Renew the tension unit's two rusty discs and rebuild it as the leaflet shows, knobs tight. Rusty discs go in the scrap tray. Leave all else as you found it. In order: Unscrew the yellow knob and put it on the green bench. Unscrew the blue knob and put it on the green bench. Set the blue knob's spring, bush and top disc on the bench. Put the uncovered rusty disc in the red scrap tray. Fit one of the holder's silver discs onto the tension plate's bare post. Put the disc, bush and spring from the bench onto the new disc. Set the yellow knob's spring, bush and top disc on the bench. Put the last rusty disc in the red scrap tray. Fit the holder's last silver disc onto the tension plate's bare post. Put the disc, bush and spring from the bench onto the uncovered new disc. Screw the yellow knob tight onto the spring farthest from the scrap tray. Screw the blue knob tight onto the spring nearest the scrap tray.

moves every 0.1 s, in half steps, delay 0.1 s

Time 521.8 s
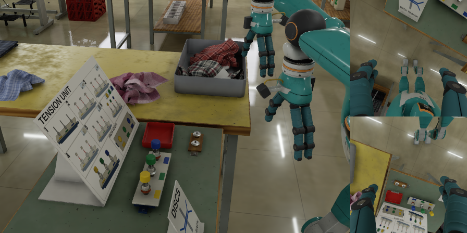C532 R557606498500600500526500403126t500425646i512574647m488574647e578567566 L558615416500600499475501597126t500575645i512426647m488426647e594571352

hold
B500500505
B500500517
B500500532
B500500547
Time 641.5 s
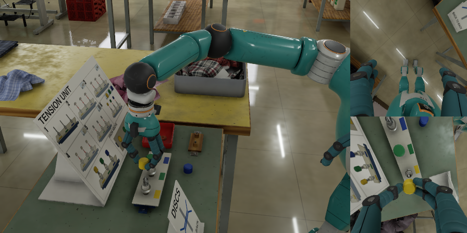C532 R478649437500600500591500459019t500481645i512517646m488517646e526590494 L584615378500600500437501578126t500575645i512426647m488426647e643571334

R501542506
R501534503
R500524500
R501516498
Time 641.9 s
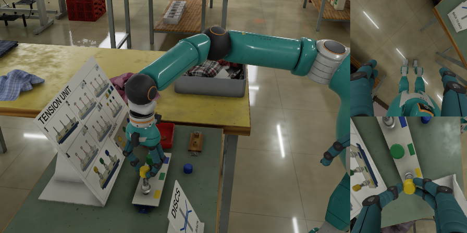C532 R478657437500600500591500459019t500481645i512517646m488517646e525593494 L584615378500600500437501578126t500575645i512426647m488426647e643571334

R500512500
R500506500
hold
hold
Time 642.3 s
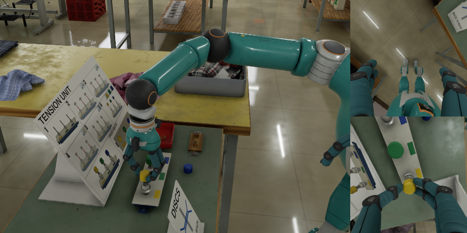C532 R478659437500600500591500459019t500481645i512517646m488518646e525593494 L584615378500600500437501578126t500575645i512426647m488426647e643571334

R501502503500524500500
R501502503500550500500
R502502501500572500500
R502502501500590500500e502494501
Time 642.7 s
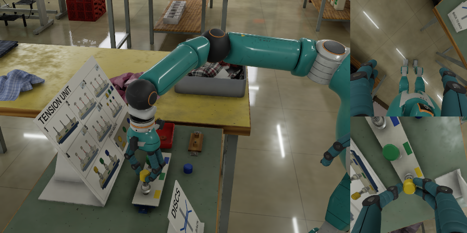C532 R478659437500600500578500437019t500481645i512517646m488518646e525593494 L584615378500600500437501578126t500575645i512426647m488426647e643571334

R502502501498598499500
R502502501498598499500
R502500501500598500500e502494501
R502498501500600500500
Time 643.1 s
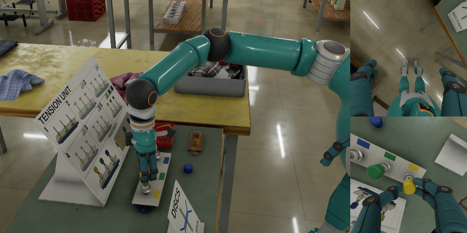C532 R479659437500600500515500401019t500482645i512517646m488518646e525592494 L584615378500600500437501578126t500575645i512426647m488426647e643571334

R502498501500598500500e502492501
R502496501499600502500
R501494498499598502500e501486498
R501494498500592500500
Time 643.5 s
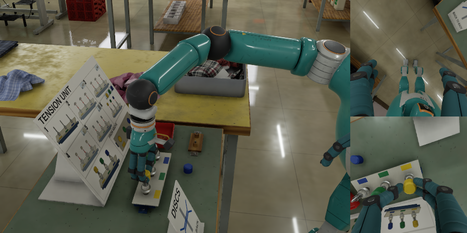C532 R479659437500600500444500417019t500482645i512518646m488518646e526590494 L584615378501600500437501578126t500575645i512426647m488426647e643571334

R500494500500558500500
hold
R502494501
hold
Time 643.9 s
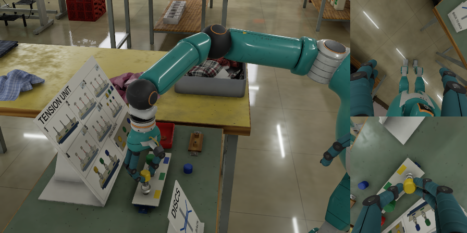C532 R479659437500600500419500442019t500482645i512518646m488518647e526590494 L584615378501600500437501578126t500575645i512426647m488426647e643571334

hold
R500496500t500510496i500491497m500491497
Rt500503499i500497499m500497499
R502498501t500499500i500501500m500501500
R501498498t500498500i500502500m500502500
R497500483500502500500t500497500i500503500m500503500
R494500467i500503500
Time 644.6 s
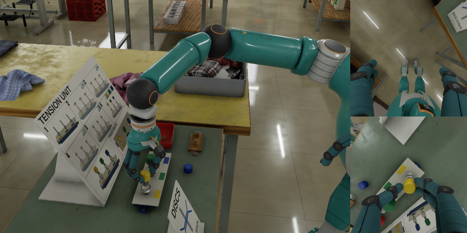C532 R479659436500600500419500442026t500478645i512520647m488521647e526590492 L584615378500600499437501578126t500575645i512426647m488426647e643571334

R491502464m500502500
R483502469t500503499
R475502480
R468502490t500505498
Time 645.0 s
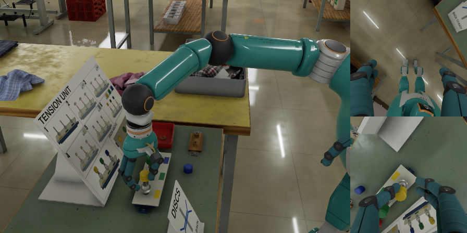C532 R476658429501600500418500442031t500474646i512522647m488522647e526593483 L584615378500600500437501578126t500575645i512426647m488426647e643571334

R463502504t500505498
R465502519t500504499
R477504530t500501500
R491504535t500499501
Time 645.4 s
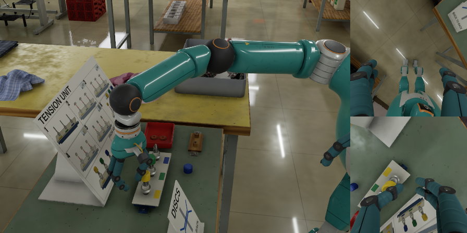C532 R469658431500600500418500442023t500482643i512522647m488522647e526595479 L584615378501600500437501578126t500575645i512426647m488426647e643571334

R506502533t500496501
R518502530
R528502519t500492502
R534502507t500490503
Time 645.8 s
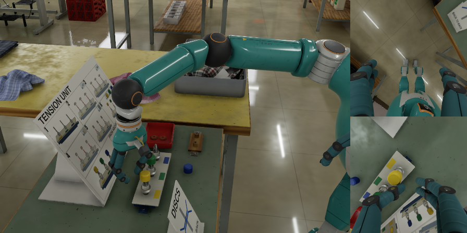C532 R471659438500600500418500442022t500484643i512522647m488522647e525593489 L584615378501600500437501578126t500575645i512426647m488426647e643571334

R536502491t500490503e502484518
R532502478t500493502
R520504470
R509502470t500501500
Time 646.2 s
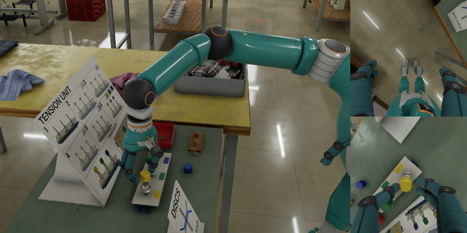C532 R478659435500600500419500442034t500472646i512522647m488522647e526591490 L584615378500600500437501578126t500575645i512426647m488426647e643571334

R498500472
R488500472t500504500
R478500480t500506499
R469500488t500508499
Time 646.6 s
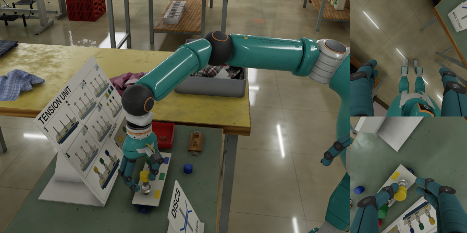C532 R476659429501600500419500442034t500471646i512522647m488522647e526593483 L584615378500600500437501578126t500575645i512426647m488426647e643571334

R463502504t500508498
R465502519t500506498
R476502532
R491502535
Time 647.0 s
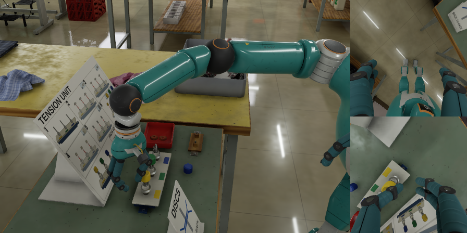C532 R469659431500600500418500442023t500482643i512522647m488522647e526595479 L584615378501600500437501578126t500575645i512426647m488426647e643571334

R505502535t500497501
R517502531t500495502
R527502521t500493502
R534502507t500491503
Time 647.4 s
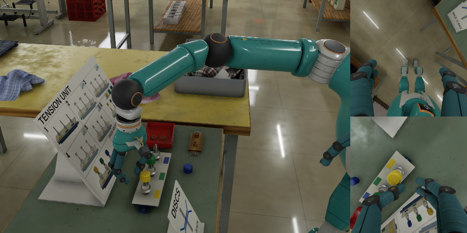C532 R471659438500600500418500442022t500484643i512522647m488522647e525593489 L584615378501600500437501578126t500575645i512426647m488426647e643571334

R535502492t500490503
R534502479t500493502e501486506
R523502470
R510500468
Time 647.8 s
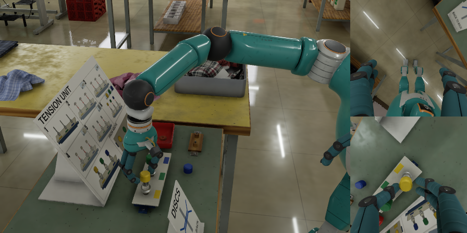C532 R478659435500600500419500442033t500472646i512522647m488522647e526591491 L584615378501600500437501578126t500575645i512426647m488426647e643571334

R499500470t500502499
R488502475t500504499
R478502480t500506499
R469500488t500507498
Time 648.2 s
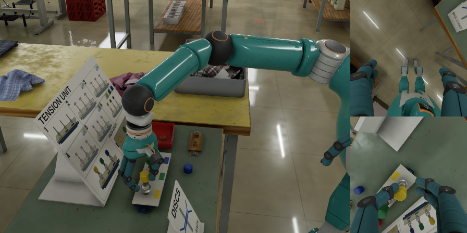C532 R476659429501600500418500442034t500471646i512522647m488522647e526593483 L584615378500600499437501578126t500575645i512426647m488426647e643571334

R463500504t500508498
R465502519t500506498
R476502532
R489502536
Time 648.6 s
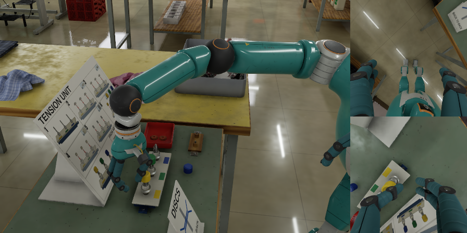C532 R469659431500600500418500442024t500482643i512522647m488522647e526595479 L584615378501600500437501578126t500575645i512426647m488426647e643571334

R505502535t500498501
R518502530t500496502
R528502519t500493503
R534502507t500491503
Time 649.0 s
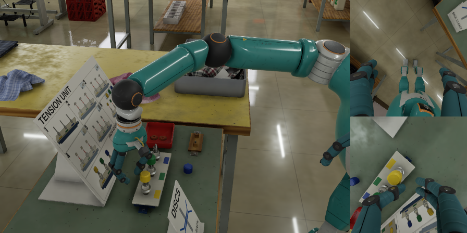C532 R472659438500600500418500442022t500484643i512522647m488522647e525593489 L584615378501600500437501578126t500575645i512426647m488426647e643571334

R535502492t500490503
R530500477
R522502469e501494488
R510502468e501492477
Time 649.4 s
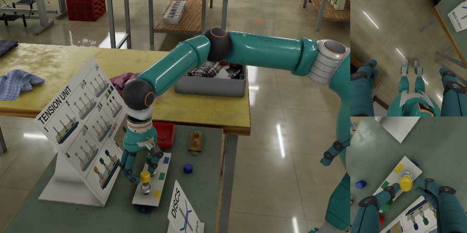C532 R478659435500600500419500442033t500472646i512522647m488522647e525591491 L584615378500600500437501578126t500575645i512426647m488426647e643571334

R499500470t500503499e500500468
R487500474
R478500480t500506498
R469500488t500508498
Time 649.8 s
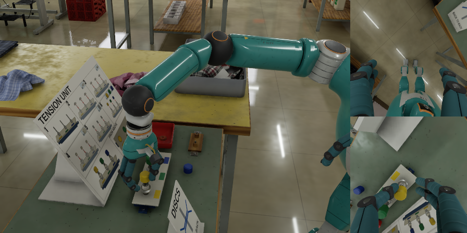C532 R476659429501600500419501442036t500470646i512522647m488522647e526593483 L584615378500600499437501578126t500575645i512426647m488426647e643571334

R462502503t500510498
R460502519t500511497
R468502536t500510497
R487502540t500503499
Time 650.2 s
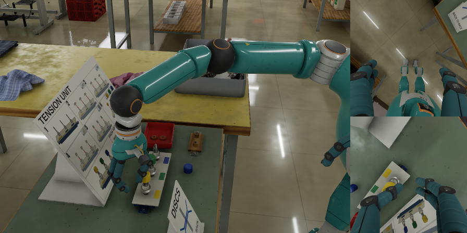C532 R469659431501600500418500443023t500482643i512522647m488522647e526595479 L584615378501600500437501578126t500575645i512426647m488426647e643571334

R505500535
R518500527t500498501
R526502518t500496502
R533502508t500492503
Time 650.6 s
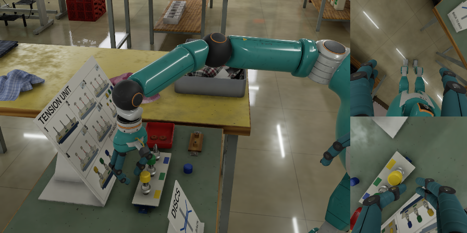C532 R471659438499600500418500442016t500489641i512522647m488522647e525593489 L584615378501600500437501578126t500575645i512426647m488426647e643571334

R543502498t500487505
R548502490t500484505
R546502483t500479507
Rt500475508
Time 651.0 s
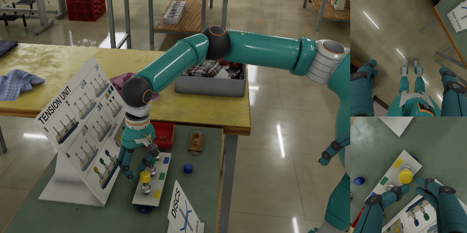C532 R478659439500600500418500442022t500484642i512523647m488522647e526591495 L584615379501600499438501578126t500575645i512426647m488426647e643571334

Rt500483504
Rt500499500
Rt500506499
hold
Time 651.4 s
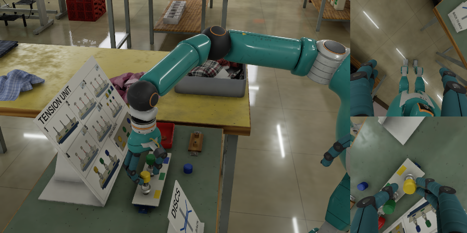C532 R479660437500600500419500442033t500472646i512523647m488523647e526591494 L584615378501600499437501578126t500575645i512426647m488426647e643571334

R500498500
hold
R499500502
hold
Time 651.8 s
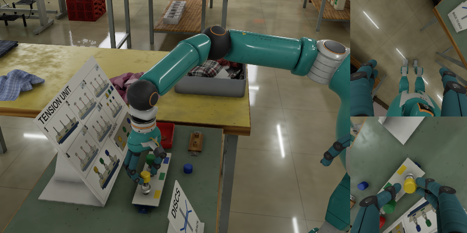C532 R479659437500600500418500442030t500476645i512523647m488523647e526591494 L584615378500600500437501578126t500575645i512426647m488426647e643571334

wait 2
Rt500505500i500494500m500494500
R500500500500504500500
R500500500500510500500t500505500i500494500m500494500
R500500500500514500500t500505500i500500499m500500499
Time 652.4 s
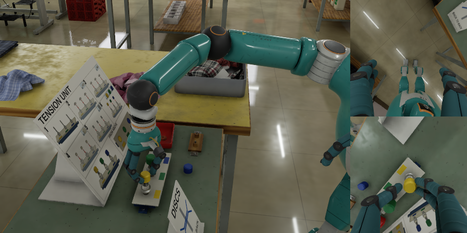C532 R479659437500600500417500444023t500480645i512520647m488519647e526591494 L584615378500600500437501578126t500575645i512426647m488426647e643571334

R502500501500526500500t500505498i500495498m500495498e501490498
R502500501500544500500t500513495i500488496m500488496
R498500499500570500500t500520491i500481493m500481493
R498500499500592500500t500521490i500480492m500479492
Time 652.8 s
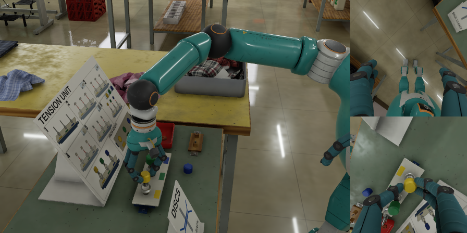C532 R479659437500600500405500468019t500482645i512518647m488519647e526590493 L584615378500600500437501578126t500575645i512426647m488426647e643571334

R500500500499604502500t500522490
R500500500499600502500i500482493e501488498
R499498502500564500500
hold
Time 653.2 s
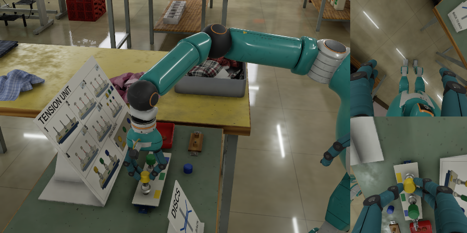C532 R479660437500600500407500537018t500483645i512517646m488517646e526589493 L584615378500600500437501578126t500575645i512426647m488426647e643570334

R501500503500506500500
hold
hold
Rt500517493i500487495m500486495
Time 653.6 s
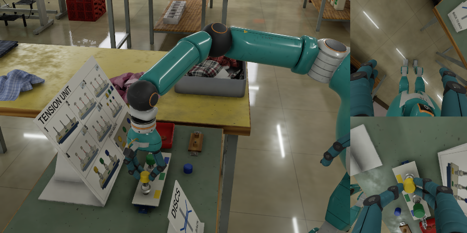C532 R479660437500600500409500541018t500483645i512517646m488517646e526589493 L584615378501600500437501578126t500575645i512426647m488426647e643571334

R499498502500504500500t500506498i500495499m500495499
R499498502500506500500t500499500i500501500m500501500
R501496503t500498500i500502500m500502500
R501484503t500497500i500504500m500503500
R502470504500494500500t500497500i500504500m500504500
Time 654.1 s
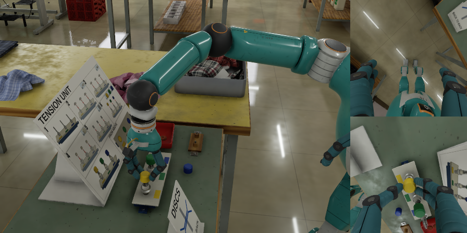C532 R479659437500600500410500543023t500480646i512520647m488519647e526588493 L584615378501600500437501578126t500575645i512426647m488426647e643571334

R516460519500474500500t500489500i500510500m500510500
R537460538500456500500t500491500
R554472559500442500500
R567492573501432498500
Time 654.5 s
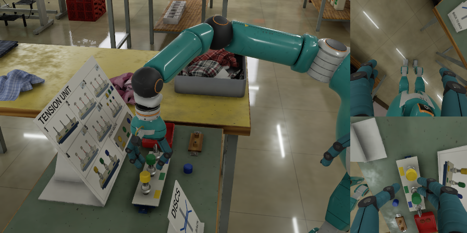C532 R485651443499600500402500520041t500470646i512529647m488528647e529584506 L584615378500600500437501578126t500575645i512426647m488426647e643571334

R571502576501428498500t500499500
R570510578501428498500
R567528573501428498500
R559548565501428498500
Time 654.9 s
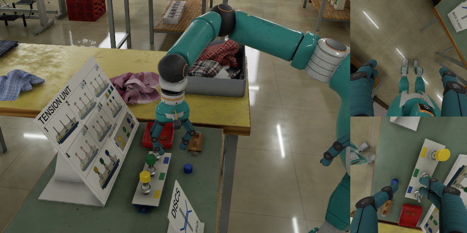C532 R500652460499600500406499466044t500469646i512530647m488530647e536583527 L584615378500600500437501578126t500575645i512426647m488426647e643571334

R545570548499430497500
R528582529501432498500
R513568514501448498500
R502542504501466498500
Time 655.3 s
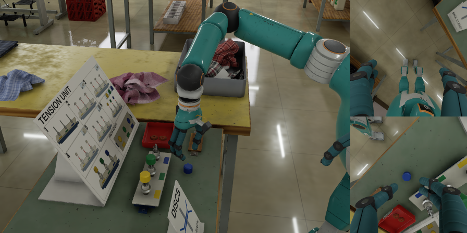C532 R509667469500600500435500424044t500469646i512530647m488530647e538586532 L584615378500600500437501578126t500575645i512426647m488426647e643571334

R500520500500482500500
R500506500
hold
hold
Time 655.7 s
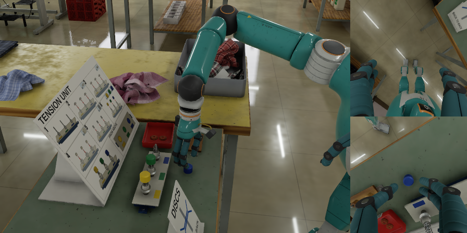C532 R509671469500600500444500417044t500469646i512530647m488530647e538587532 L584615378500600500437501578126t500575645i512426647m488426647e643571334

hold
hold
hold
R501500498
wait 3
R500508500t500501500i500499500m500499500
R500516500t500507499i500494499m500494499e497498493
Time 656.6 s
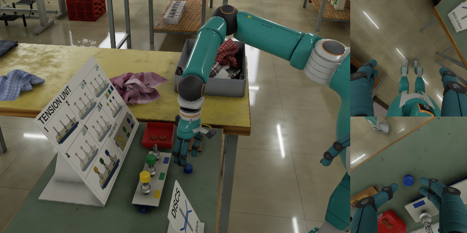C532 R509672469500600500444500417044t500469646i512530647m488530647e538587532 L584615378500600500437501578126t500575645i512426647m488426647e643571334

R501528503t500503500i500496500m500496500e495500489
R500534500t500506499i500495499m500495499
R500530500t500514496i500489497m500489497
R502522501t500504499i500497499m500497499
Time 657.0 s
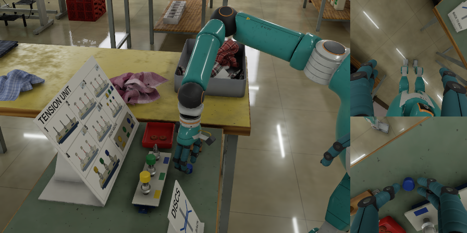C532 R509678469500600500444500417028t500478644i512523646m488523646e536587530 L584615378500600499437501578126t500575645i512426647m488426647e643571334

Rt500496501i500502501m500502501
R500504500t500492503m500505502
Rt500495502
hold
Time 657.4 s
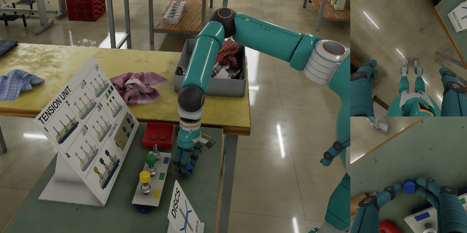C532 R509680469500600500444500417034t500474646i512525647m488525647e536588529 L584615378500600500437501578126t500575645i512426647m488426647e643571334

Rt500505500i500496500m500496500
Rt500506500i500495500m500494500
Rt500506500i500495500
Rt500506500i500495500m500494500
Ri500495500m500495500
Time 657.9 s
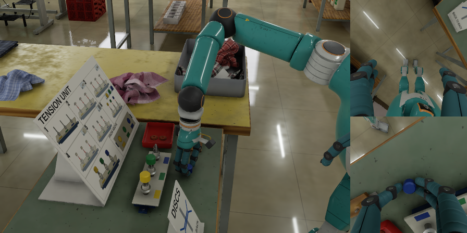C532 R509680469500600500444500417024t500479646i512520647m488520647e536588529 L584615378500600500437501578126t500575645i512426647m488426647e643571334

Rt500504498i500498499m500497499
Rt500510496i500494498m500493497
Rt500515493i500490496m500489495
Rt500515494m500488495
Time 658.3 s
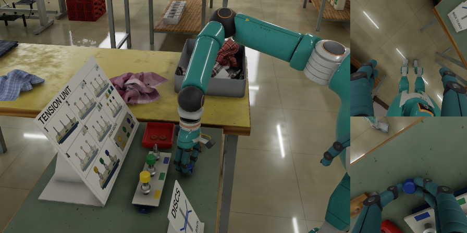C532 R509680469500600500444500417020t500482645i512518646m488518647e536588529 L584615378501600500437501578126t500575645i512426647m488426647e643571334

Ri500489496
Rt500515494i500489496m500487496
hold
hold
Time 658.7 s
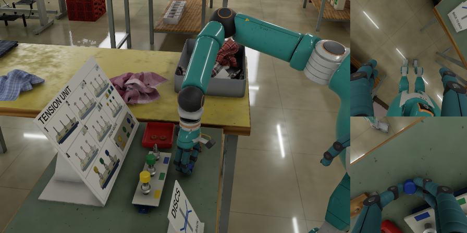C532 R509680469500600500444500417018t500483645i512518646m488518646e536588529 L584615378500600500437501578126t500575645i512426647m488426647e643571334

R500486500
R500468500500496500500
R500442500500480500500
R497420501500460500500
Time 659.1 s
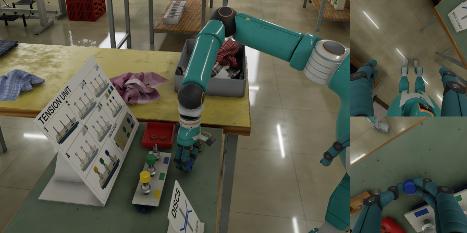C532 R509675469500600500446500416018t500483645i512518646m488518646e538586531 L584615378501600500437501578126t500575645i512426647m488426647e643571334

R486410503500434500500
R471410504501414498500
R448422508501406498500
R429440512502404501500
